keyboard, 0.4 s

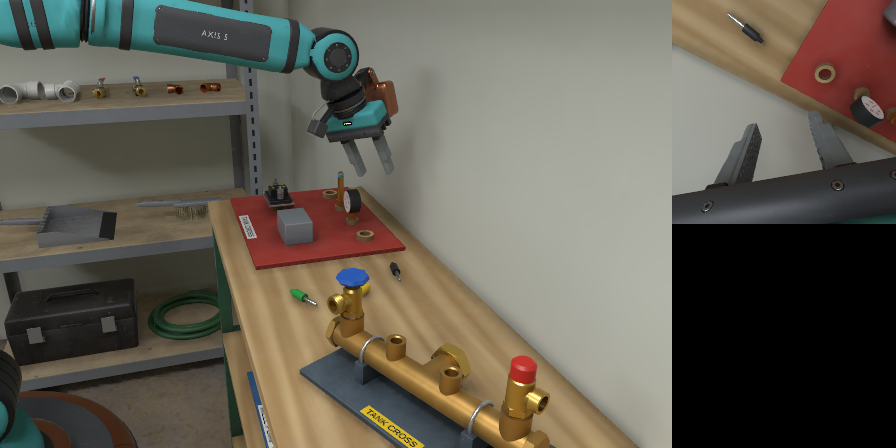R 71 317 1029, 37 92 14, -81 25 54, 50. Camera 494, 0 39 92, 100 0 0

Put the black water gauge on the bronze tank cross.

> a22 f12 w76 k10 q27 j12
